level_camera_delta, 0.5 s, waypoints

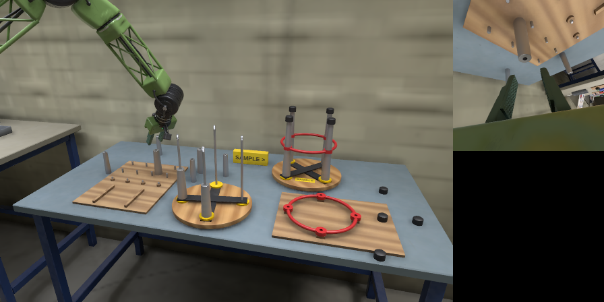R -306 437 1211, -40 81 43, -73 0 -69, 44. Base. Camera 584, -1 37 93, 100 2 0

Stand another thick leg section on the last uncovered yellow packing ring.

R500570499 B500500500
